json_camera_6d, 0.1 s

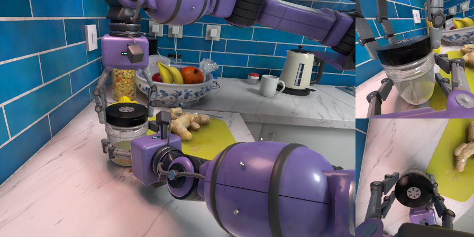R -117 -18 549, -6 92 40, 98 -3 21, 92. L -122 50 581, -60 -19 78, 80 -18 57, 98. Camera 338, 7 -92 -39
{"right": {"position": [-0.117, -0.018, 0.549], "rotation": [-0.198, -0.401, 0.894, 0.978, -0.026, 0.205], "gripper": 0.092}, "left": {"position": [-0.122, 0.050, 0.581], "rotation": [-0.028, -0.965, -0.261, 0.803, -0.178, 0.569], "gripper": 0.098}}

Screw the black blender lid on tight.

{"right": {"position": [-0.117, -0.015, 0.549], "rotation": [0.200, -0.379, 0.904, 0.978, 0.139, -0.158], "gripper": 0.083}, "left": {"position": [-0.122, 0.049, 0.582], "rotation": [-0.025, -0.966, -0.256, 0.801, -0.173, 0.573], "gripper": 0.086}}
